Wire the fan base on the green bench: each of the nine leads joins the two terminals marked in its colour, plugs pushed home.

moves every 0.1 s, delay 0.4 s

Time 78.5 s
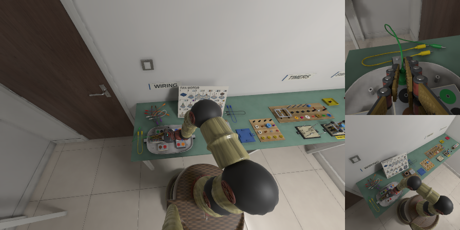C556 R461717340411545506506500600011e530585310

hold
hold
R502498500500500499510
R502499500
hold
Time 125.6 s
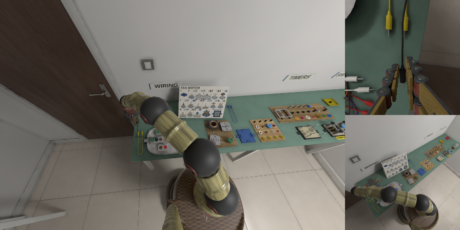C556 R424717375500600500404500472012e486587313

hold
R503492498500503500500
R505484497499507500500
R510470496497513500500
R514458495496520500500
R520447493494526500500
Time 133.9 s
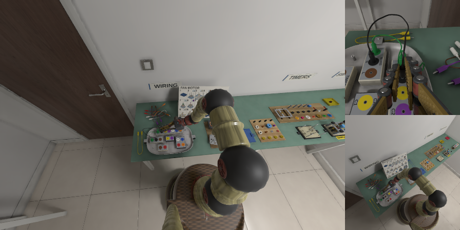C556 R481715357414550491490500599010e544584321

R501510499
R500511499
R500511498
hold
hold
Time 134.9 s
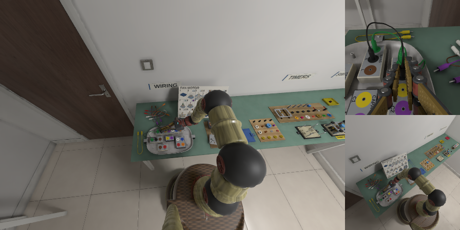C556 R481717358413548490489500599009e544588324

R500498499
hold
R500498499500500499500
hold
hold
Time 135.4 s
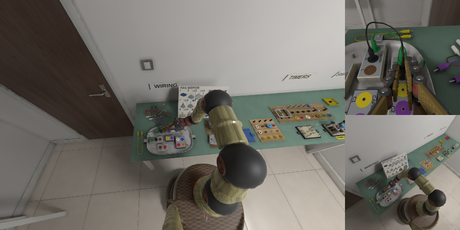C556 R481717358413549491489500599009e544587323

R500499499500500500511
hold
R500500499
hold
hold
hold
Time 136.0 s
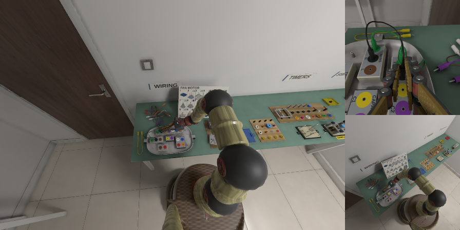C556 R481717357414550491489499599009e544586322

hold
R502497499
R506491500
R512484500
R519477501
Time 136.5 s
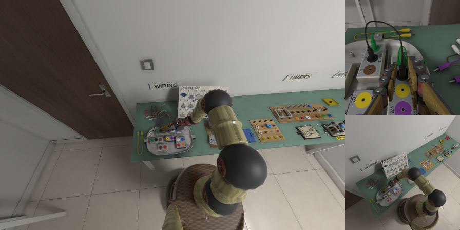C556 R481717357414550491489500599020e544586322

R523473501
R524468501500496498500
R521463502501491495500
R516455505502483489500
R509453508504476485500
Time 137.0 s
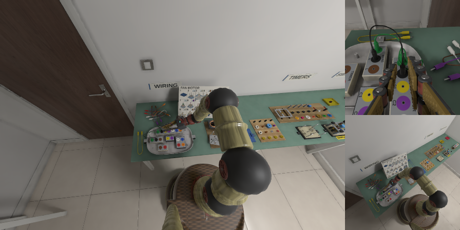C556 R487711358414550491489499599020e547582320

R497460520506471483500
R485473532507469482500
R474486546510468482500
R467493553513468484500
R464496555515467486500
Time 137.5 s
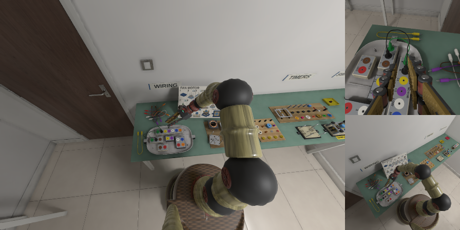C556 R494690361428564473464499593020e547566313

R464496555517467487500
R465496554519467489500
R466497553521468492500
R468497552521468495500
R470497551521469497500
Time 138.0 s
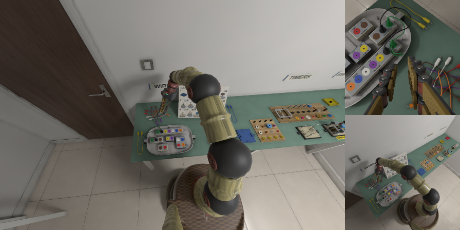C556 R480685386471587459418500558020e529571324

R473498545519473499500
R478498538516477500500
R483500529513482501500
R489502520510487501500
R494507510506493501500
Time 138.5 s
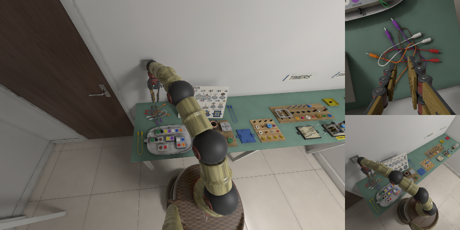C556 R464684414499599484400500505020e510585332

R498508503
R500507499
hold
hold
hold
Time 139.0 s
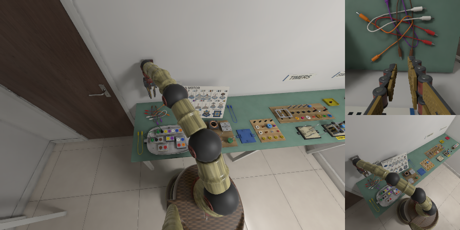C556 R457687425500600500402500481020e505590334

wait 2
R502504499500499500500
R503512499500498500500
R504527498500497500500
R505538498500497501500
R506547497500496500500
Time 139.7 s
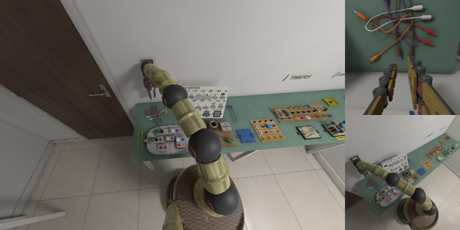C556 R457688425500600500402500481020e505591334

R506548498500496500500
R505546498500496500500
R505540498501497501500
R503532498501498501500
R502524498
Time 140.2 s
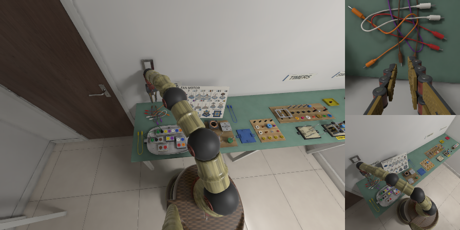C556 R458704425500600500403500476020e504598336

R501516499
R502511498
R501504499
R501500499
hold
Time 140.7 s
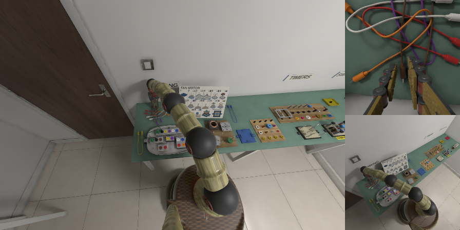C556 R460725425500600500404499471020e503609339

Re498517502
hold
hold
R501498498500500500490
hold
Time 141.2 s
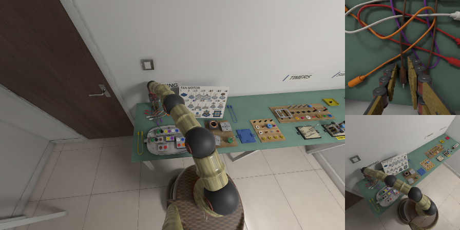C556 R460728425499600500404499471020e503611340

hold
hold
hold
hold
hold
R502498499500500500497
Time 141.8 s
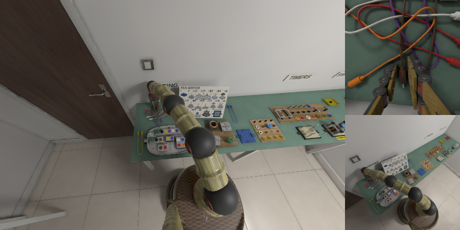C556 R460728425500600500404500471020e503612339

hold
hold
hold
hold
hold
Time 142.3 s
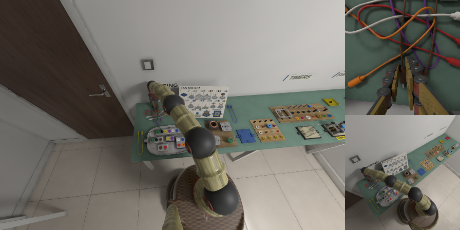C556 R460728425500600500404500471011e503612340

hold
R501497498
R501492498
R501486499
R501478499
R501474498
R501477499
R501485499
R501493499
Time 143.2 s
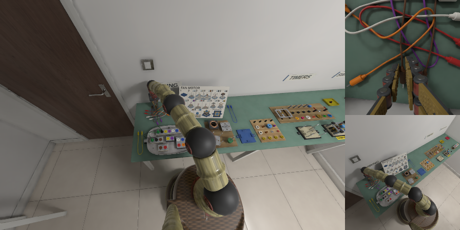C556 R460726425500600500404500471011e504610339

hold
hold
R501497498
hold
hold
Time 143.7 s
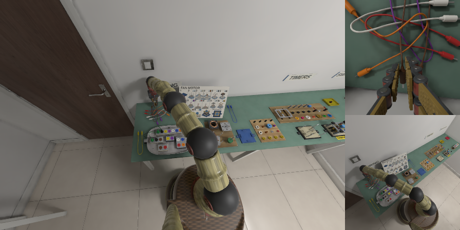C556 R460718425500600500404500471011e504605338

R502498498
hold
hold
R501497498
hold
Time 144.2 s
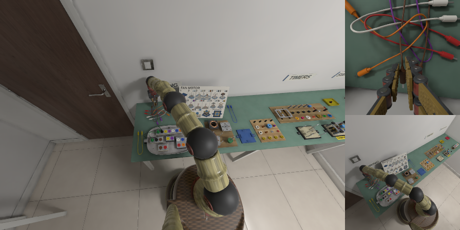C556 R460717425500600500404500471011e504605338

hold
R501491498
R502482498
R502468497
R503458496500501500500
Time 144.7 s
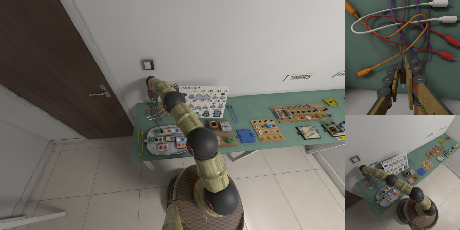C556 R460717425500600500404500471011e504605338

R503451494500505500500
R504449491500509500500
R505447489500513500500
R506445488500517500500
R506445488499519500500
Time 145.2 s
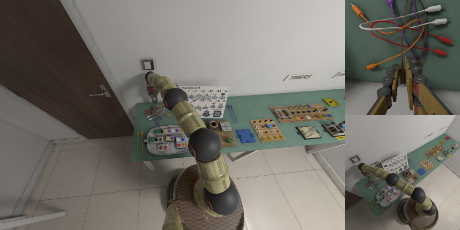C556 R460704424500600500404500473011e505597335

R506445488499519500500
R506446488499520500500
R505444488499521500500
R505444489499521499500
R504444490499522499500
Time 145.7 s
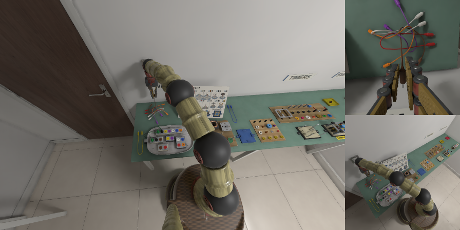C556 R462677419499600501400499500011e509580328

R504444491499523500500
R504444491500524500500
R505444492500524500500
R504445491499524500500
R504447492499523500500
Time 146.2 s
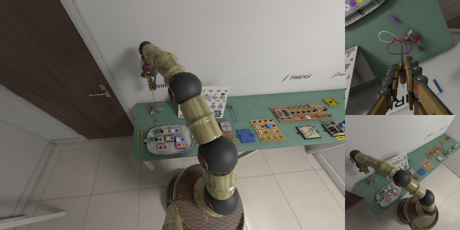C556 R464650414500600500407500537011e512567321

R504451493500522500500
R504457494500519500500
R503465494500515500500
R503477495499510500500
R502486497500506500500
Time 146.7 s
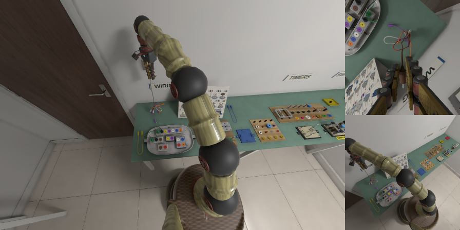C556 R466622411500600500431500572011e514559317

R502494498
hold
hold
hold
hold
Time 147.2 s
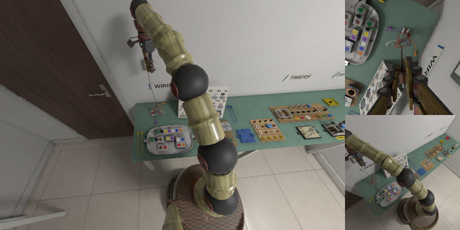C556 R466609409501600500448500585011e514557316

hold
R502499498
hold
Re496513510
hold
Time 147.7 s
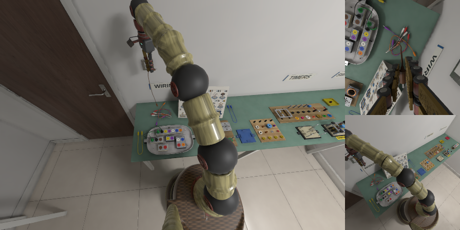C556 R466609409501600500447500585011e514557316

R502499499
hold
hold
hold
hold
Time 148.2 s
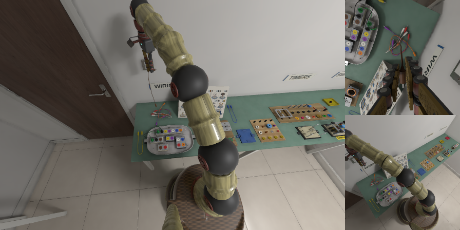C556 R467609409501600500447500585011e514557316

hold
hold
hold
hold
hold
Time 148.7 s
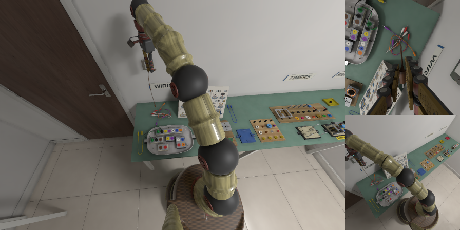C556 R467609409501600500447500585011e514557316

hold
hold
hold
hold
R499498495500503501500
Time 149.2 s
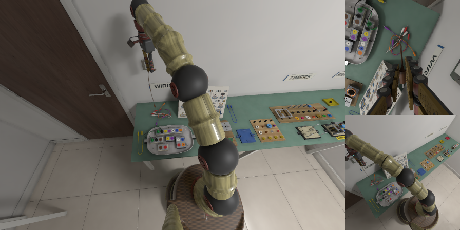C556 R467609409501600500447500585011e514557316

R496497490499507501500
R490497483500511501500
R485499479500513501500
R485505479500514500500
R489513482500514500500
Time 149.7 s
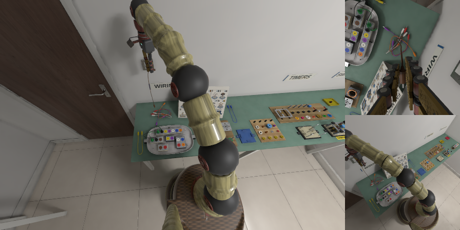C556 R466609408500600500450500587011e515557316

R492529485500514500500
R493542486499514501500
R488552483500513501500
R483556479500511501500
R486557476500506503500
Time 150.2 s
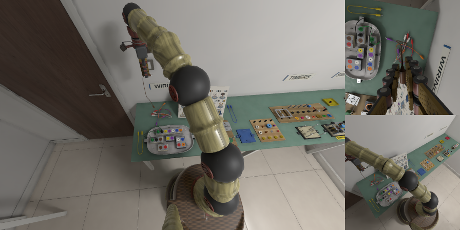C556 R459613400500600500472500596011e514553310

R493555475499502507500
R506547470499500515500
R516540463498500522500
R522535457498500526500
R522535454498500528500
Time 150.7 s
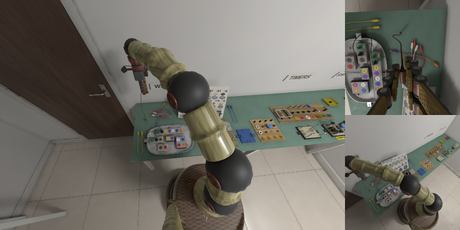C556 R453642390497600500489500599011e513554304

R520538455498500528500
R519541457497500527500
R518543458497499526500
R518543459498499526500
R519543459498500525500
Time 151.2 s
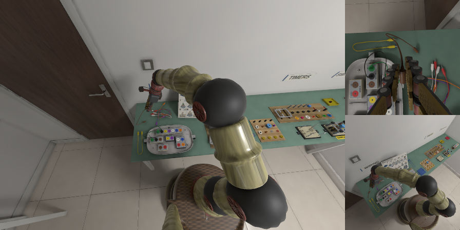C556 R459664370458591496490500599011e527549292

R518543461498500524500
R515541468499500520500
R511538477499500515500
R506534486499500508500
R503530493
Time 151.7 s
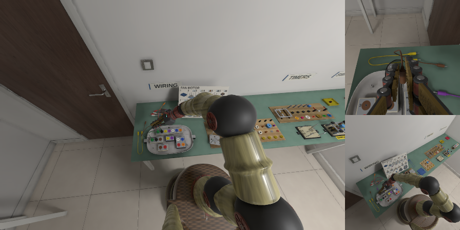C556 R468687348423563491489501599011e538560290

R502521497
R502514498501500500500
R501506499
hold
R501498499500500500500
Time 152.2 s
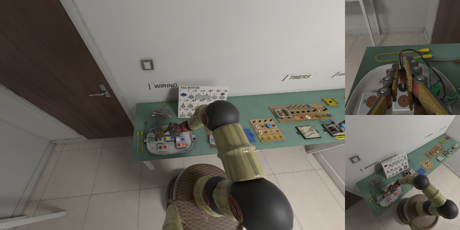C556 R472706339412547490489501599011e540578301

hold
hold
R502501499
R503504500
R504506500
R504505500
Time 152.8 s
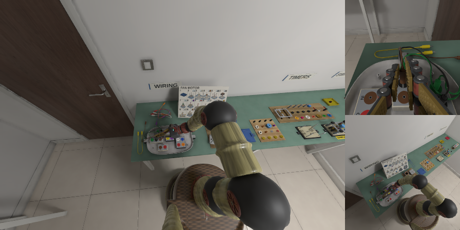C556 R472709339412547491489500599011e540581303

R503502499
hold
hold
hold
hold
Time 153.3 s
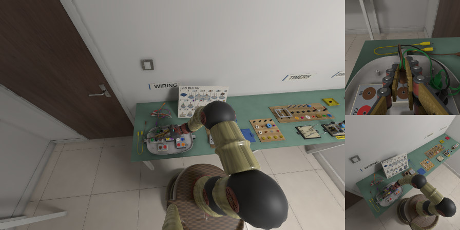C556 R473712339412547490489500599011e540583305

R500498500
hold
hold
R501498499
hold
Re502506495
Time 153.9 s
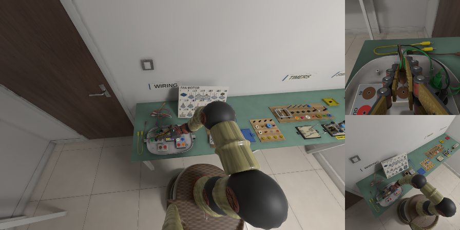C556 R473712340412547491489500599011e540583305

R504500500
R507501499
R505504499
R500506499
R498506499
R500504499
R502501498
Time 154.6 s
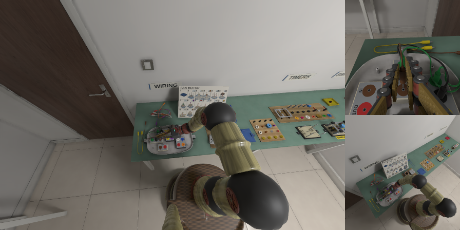C556 R474713340412547491489500599011e541584305

R504501499
R507500499
R510499499
R512500499
R511500500
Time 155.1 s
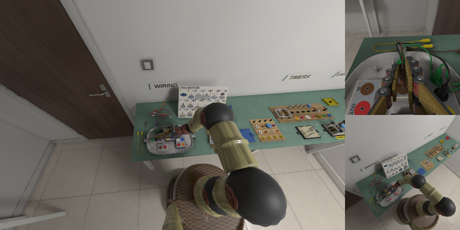C556 R474715340412546491489500599011e541586306

R508500499
hold
hold
hold
hold
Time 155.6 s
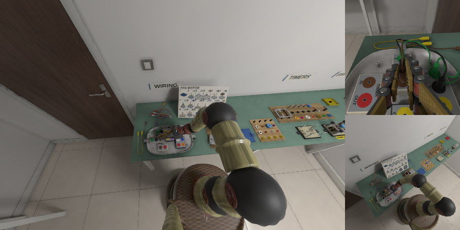C556 R478714340412546491489500599012e543586306

R501499499500500499494
R501499499500500499494
R501499499500500499494
Re499500507
R502499498500500500500
